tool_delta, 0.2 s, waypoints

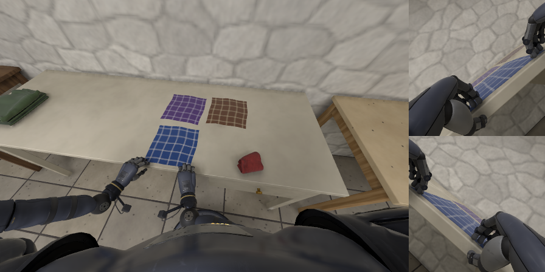R -102 652 240, -11 74 66, -12 -67 73, 21, tips 15 29 123, 21 64 125, 4 66 125, -12 63 122, -28 65 109. L -295 652 268, 30 74 60, -33 67 -66, 22, tips 16 -28 124, 21 -65 125, 4 -66 125, -12 -65 122, -28 -66 110. Base. Head -5 55. Camera 1454, 0 82 57, 100 0 0

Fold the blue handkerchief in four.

R502498498490500500496t499500501i500497501m500496500r500499500l500499500 L502502498510500500498t499500500i500501500m500499500r500502500l500502500 B500500500
